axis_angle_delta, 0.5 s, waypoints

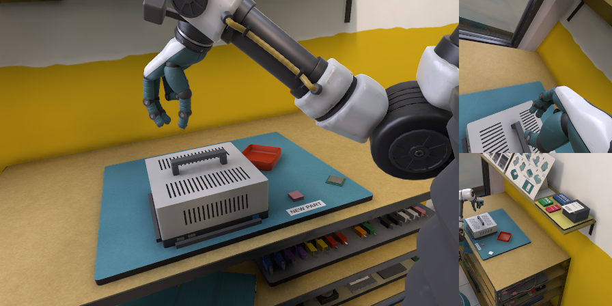R 471 -308 207, 1 0 -100, 96 -28 1, 30, tips 15 24 124, 24 69 125, 6 69 125, -10 40 66, -22 39 59. Base. Camera 233 118 356, 28 -86 -42, -96 -27 -7

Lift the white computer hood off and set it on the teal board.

position: -2.8 -3.0 -4.2; rotation: -0.01 0.01 -1.00 37.5; gripper: 3.1; thumb: 0.0 -0.1 0.0; index: 0.0 0.1 0.0; middle: 0.0 0.1 0.0; ring: 0.0 0.0 0.0; little: 0.0 -0.1 0.0
base: 0.0 0.0 0.0
